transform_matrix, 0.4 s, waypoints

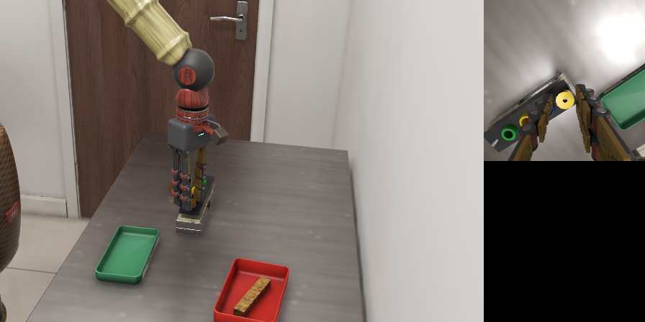R 645 -88 91, 0 0 -100, -59 -81 0, 33. Camera 821 -1221 747, -6 89 -45, 99 9 5
matrix: 0.811 -0.585 -0.003 0.645 -0.585 -0.811 -0.003 -0.088 0.000 0.004 -1.000 0.091; gripper: 0.033

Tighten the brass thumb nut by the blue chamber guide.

matrix: 0.922 -0.388 0.003 0.645 -0.388 -0.922 0.001 -0.088 0.003 -0.002 -1.000 0.091; gripper: 0.020
